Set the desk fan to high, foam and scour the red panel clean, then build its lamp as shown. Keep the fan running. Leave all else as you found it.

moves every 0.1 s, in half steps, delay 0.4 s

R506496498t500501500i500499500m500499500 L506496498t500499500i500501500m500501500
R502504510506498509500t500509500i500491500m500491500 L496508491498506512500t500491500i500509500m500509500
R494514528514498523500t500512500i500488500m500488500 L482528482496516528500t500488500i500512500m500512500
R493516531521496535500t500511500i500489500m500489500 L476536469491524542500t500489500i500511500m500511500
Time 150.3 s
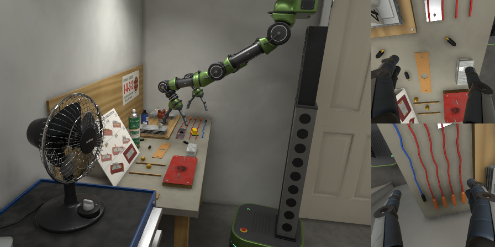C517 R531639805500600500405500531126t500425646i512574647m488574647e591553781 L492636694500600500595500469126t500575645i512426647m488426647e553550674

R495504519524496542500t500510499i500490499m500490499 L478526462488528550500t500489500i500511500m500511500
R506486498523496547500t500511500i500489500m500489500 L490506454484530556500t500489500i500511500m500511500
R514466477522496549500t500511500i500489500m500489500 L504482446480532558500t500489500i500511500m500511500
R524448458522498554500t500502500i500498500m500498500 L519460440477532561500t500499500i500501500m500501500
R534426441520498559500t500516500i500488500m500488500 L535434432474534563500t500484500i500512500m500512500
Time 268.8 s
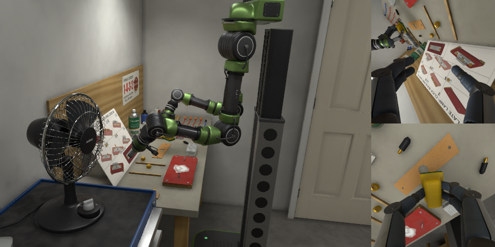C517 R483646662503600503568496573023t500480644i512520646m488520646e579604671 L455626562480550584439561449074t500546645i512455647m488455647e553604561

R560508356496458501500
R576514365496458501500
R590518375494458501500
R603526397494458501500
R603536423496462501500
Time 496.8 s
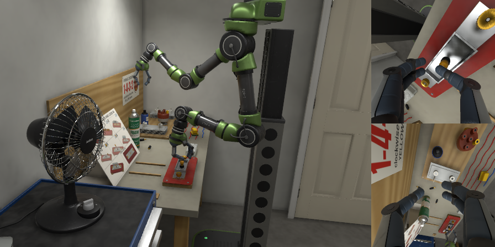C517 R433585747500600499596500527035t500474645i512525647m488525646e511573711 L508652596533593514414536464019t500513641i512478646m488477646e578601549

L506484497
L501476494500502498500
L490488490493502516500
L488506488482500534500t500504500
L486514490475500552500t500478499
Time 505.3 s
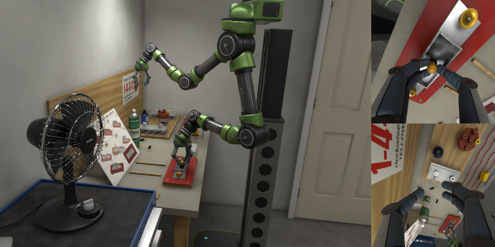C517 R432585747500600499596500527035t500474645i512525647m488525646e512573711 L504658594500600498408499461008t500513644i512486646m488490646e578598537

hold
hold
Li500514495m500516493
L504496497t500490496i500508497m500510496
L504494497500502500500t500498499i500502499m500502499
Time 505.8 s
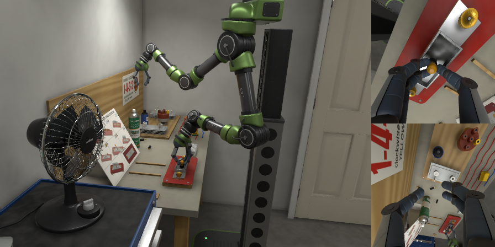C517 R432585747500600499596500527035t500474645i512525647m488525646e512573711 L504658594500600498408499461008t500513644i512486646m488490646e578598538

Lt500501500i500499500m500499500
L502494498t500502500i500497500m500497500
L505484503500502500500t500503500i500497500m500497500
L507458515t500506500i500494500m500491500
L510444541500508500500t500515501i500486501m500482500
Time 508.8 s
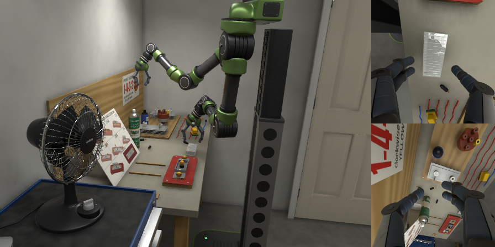C517 R432585747500600499596500527035t500474645i512525647m488525646e511573711 L520652664500600500401500514074t500546646i512455646m488456646e554603577

hold
hold
hold
hold
hold
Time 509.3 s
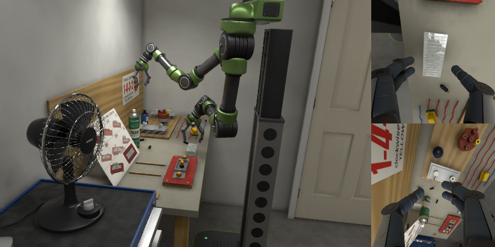C517 R432585747500600499596500527035t500474645i512525647m488525646e511573711 L520652664500600500401500514074t500546646i512455646m488456646e554603577

hold
L500532498500502500500
L499564496
L499578496
L501568496502500500500
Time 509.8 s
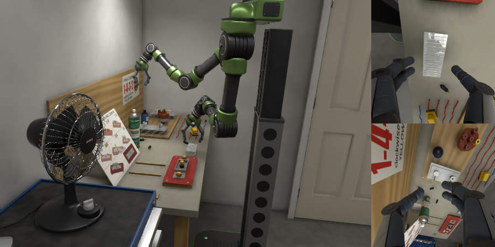C517 R432585747500600499596500527035t500474645i512525647m488525646e511573711 L520652664500600500401500514074t500546646i512455646m488456646e554603577

L502542498
hold
hold
hold
hold
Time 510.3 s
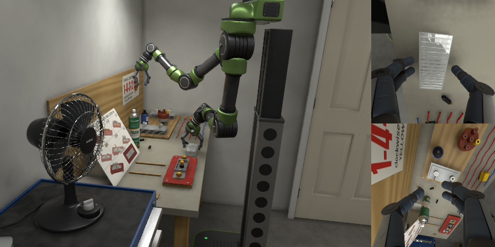C517 R432585747500600499596500527035t500474645i512525647m488525646e511573711 L519663664500600500401500515074t500546646i512455646m488456646e554603576

hold
hold
hold
hold
hold
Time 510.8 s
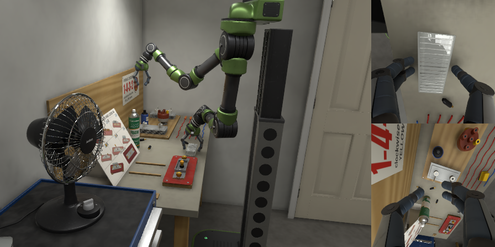C517 R432585747500600499596500527035t500474645i512525647m488525646e511573711 L520666664500600500401500515074t500546646i512455646m488456646e554603576

hold
L502500498
Lt500497500i500504500m500504500
Lt500495500i500505500m500505500
Li500505500m500505500
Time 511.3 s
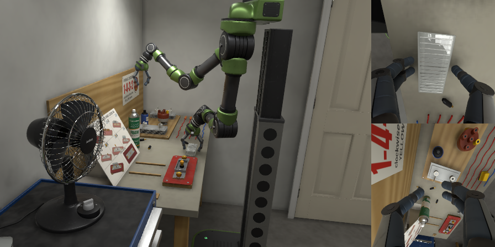C517 R432585747500600499596500527035t500474645i512525647m488525646e511573711 L520666664500600500401500515074t500546646i512455646m488456646e554603576

Lt500495500i500505500m500505500
Lt500495500i500505500m500505500
Lt500495500i500505500m500505500
Lt500495500i500505500m500505500
Lt500495500i500505500m500505500
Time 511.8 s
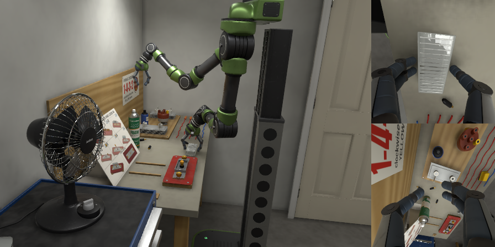C517 R432585747500600499596500527035t500474645i512525647m488525646e511573711 L520666664500600500401500515065t500542646i512460646m488460646e554603576

Lt500499500i500505500m500501500
Lt500496499i500502500m500502500
Lt500487497i500508499m500509499
Lt500479494i500514497m500515497
Lt500478494i500517496m500517496
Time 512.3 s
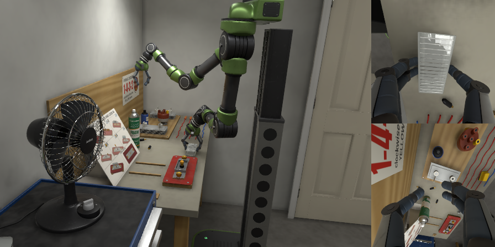C517 R432585747500600499596500527035t500474645i512525647m488525646e511573711 L520666664500600500401500515053t500536646i512466646m488466646e554603576

Lt500478494i500518496m500519496
hold
hold
Lt500479495
hold
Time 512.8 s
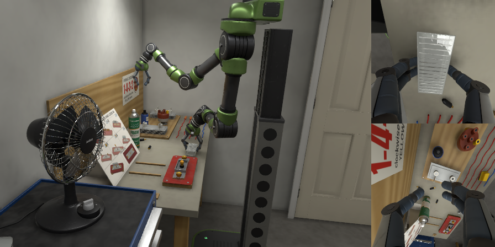C517 R432585747500600499596500527035t500474645i512525647m488525646e511573711 L519666664500600500401500515050t500533644i512466646m488466646e554603576

hold
hold
hold
hold
L500464498
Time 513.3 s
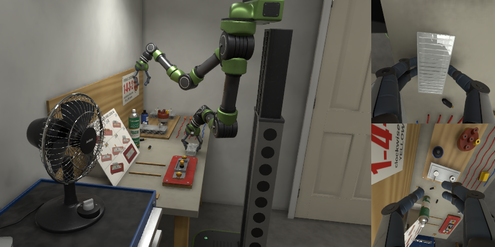C517 R432585747500600499596500527035t500474645i512525647m488525646e511573711 L520666664500600500401500515050t500533645i512466646m488466646e554603576

L496430491
L487414454500498500500
L476426409
L471444371
L468458355500498500500
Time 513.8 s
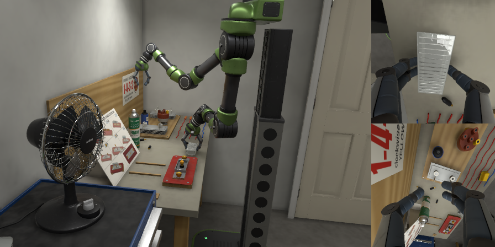C517 R432585747500600499596500527035t500474645i512525647m488525646e511573711 L519665664500600500401500515050t500533645i512466646m488466646e554603576

L472466351
L473472350498498502500
L475474350498498502500
L475478350
L477480350498498500500
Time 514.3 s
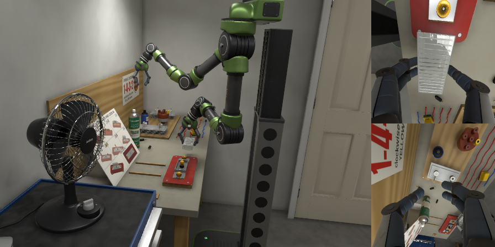C517 R432585747500600499596500527035t500474645i512525647m488525646e511573711 L513649641501600501401501514050t500533645i512466646m488466646e557604560

L479488355
L484508385
L491528418
L496530458
L499518482
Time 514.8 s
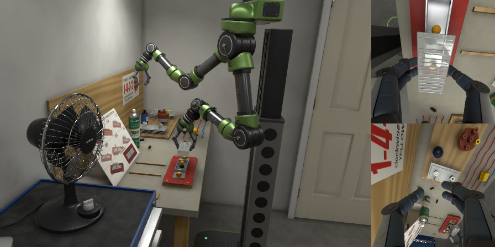C517 R432585747500600499596500527035t500474645i512525647m488525646e512573711 L507644608500600500401500513050t500533645i512466646m488466646e573599538

hold
hold
hold
hold
hold
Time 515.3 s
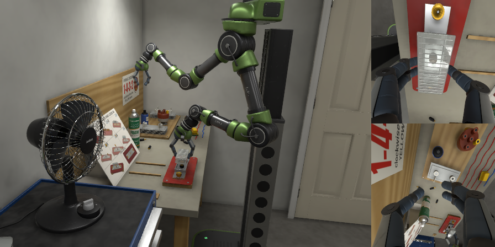C517 R432585747500600499596500527035t500474645i512525647m488525646e511573711 L505648595500600500401500513050t500533645i512466646m488466646e587595535

hold
hold
hold
hold
hold
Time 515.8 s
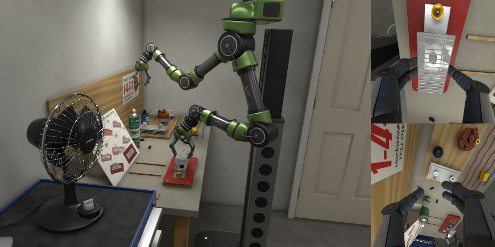C517 R432585747500600499596500527035t500474645i512525647m488525646e511573711 L505648595500600500401500512050t500533645i512466646m488466646e587595535

hold
hold
hold
hold
hold
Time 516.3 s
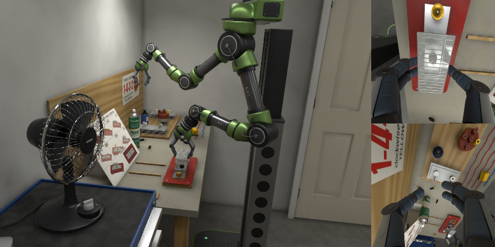C517 R432585747500600499596500527035t500474645i512525647m488525646e511573711 L505648595500600500401500512050t500533645i512466646m488466646e587595535

hold
hold
hold
L502502500
L502506500
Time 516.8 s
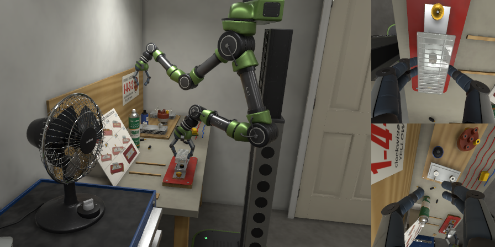C517 R432585747500600499596500527035t500474645i512525647m488525646e511573711 L505648595500600500401500512050t500533645i512466646m488466646e587595535

L502512498
L502514498
L502514498
L502512500t500480495i500519495m500519495
L502512500
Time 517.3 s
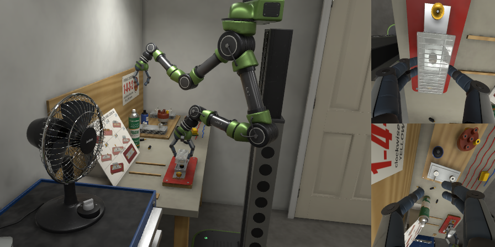C517 R432585747500600499596500527035t500474645i512525647m488525646e511573711 L505648595500600500401500512050t500533645i512466646m488466646e587595535

L502512500
L502514498502500500500
L502514498
L502512498
L502512500
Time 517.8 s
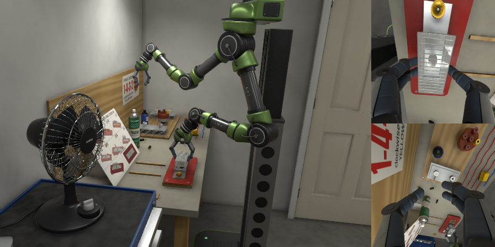C517 R432585747500600499596500527035t500474645i512525647m488525646e511573711 L505652595500600500401500512050t500534645i512467646m488467646e587595535

L502512500
hold
L502498500
hold
hold
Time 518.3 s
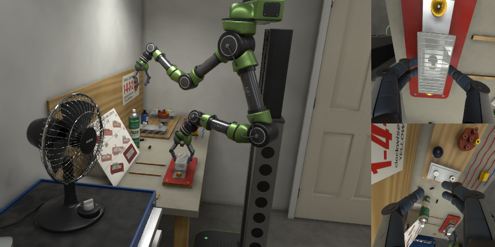C517 R432585747500600499596500527035t500474645i512525647m488525646e511573711 L505655595500600500401500512050t500534645i512467646m488467646e587595535

hold
hold
hold
hold
hold
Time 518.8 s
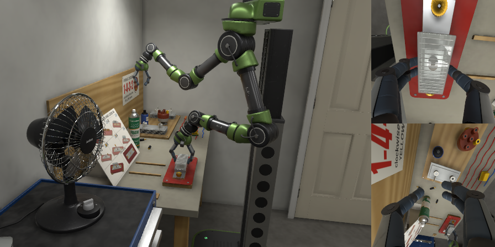C517 R432585747500600499596500527035t500474645i512525647m488525646e511573711 L505655595500600500401500512050t500534645i512467646m488467646e587595535

hold
hold
hold
hold
hold
